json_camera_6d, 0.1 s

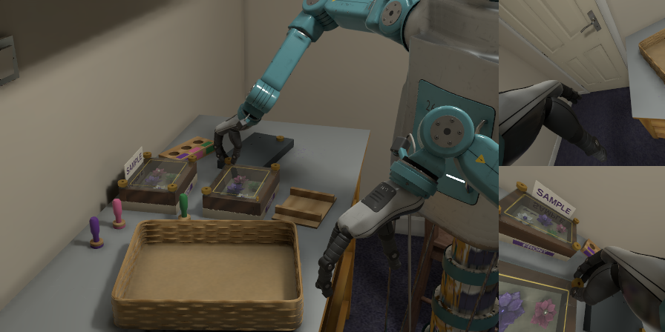R -57 -21 1676, 0 91 41, -77 -26 58, 17, tips 15 31 124, 24 62 125, 6 64 125. L 153 148 848, 1 91 42, 90 -18 39, 96, tips 15 12 123, 21 -106 124, 4 -106 125. Base. Camera 1547, -1 -91 -42
{"right": {"position": [-0.057, -0.021, 1.676], "rotation": [-0.634, 0.320, -0.704, -0.773, -0.261, 0.578], "gripper": 0.017, "thumb": [0.015, 0.031, 0.124], "index": [0.024, 0.062, 0.125], "middle": [0.006, 0.064, 0.125]}, "left": {"position": [0.153, 0.148, 0.848], "rotation": [-0.427, -0.377, 0.822, 0.904, -0.184, 0.386], "gripper": 0.096, "thumb": [0.015, 0.012, 0.123], "index": [0.021, -0.106, 0.124], "middle": [0.004, -0.106, 0.125]}, "base": [0.000, 0.000, 0.000]}

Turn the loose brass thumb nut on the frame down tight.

{"right": {"position": [-0.057, -0.023, 1.677], "rotation": [-0.927, 0.155, -0.342, -0.376, -0.386, 0.843], "gripper": 0.002, "thumb": [0.017, 0.051, 0.117], "index": [0.022, 0.051, 0.122], "middle": [0.005, 0.055, 0.122]}, "left": {"position": [0.153, 0.148, 0.849], "rotation": [-0.427, -0.378, 0.822, 0.904, -0.184, 0.385], "gripper": 0.096, "thumb": [0.015, 0.012, 0.123], "index": [0.021, -0.106, 0.124], "middle": [0.004, -0.106, 0.125]}, "base": [0.000, 0.000, -0.001]}
